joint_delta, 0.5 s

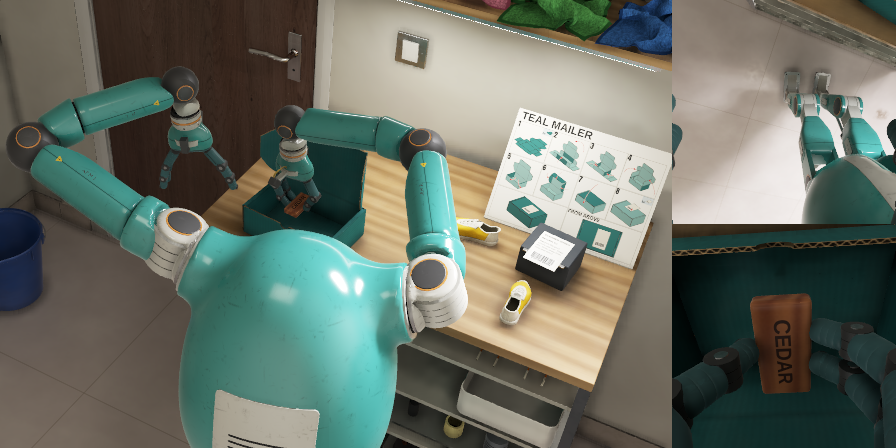R joints 116 17 -86 75 99 -83 12, 455 111 992, 13 -6 -99, 35 94 -1, 30, tips 0 -24 145, 12 23 147, -12 23 146. L joints 95 102 -57 128 -59 93 -34, 315 295 1112, 3 -10 -99, 5 -99 11, 126, tips 0 75 145, 12 -74 147, -12 -74 147. Torso joints 472. Base. Camera -1092 -248 2261, 76 13 -64, 22 -97 6

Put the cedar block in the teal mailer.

R425475470462482555470485t500513496i500489497m500489497 L499500499500500499499500i500500500m500500500 B500500500
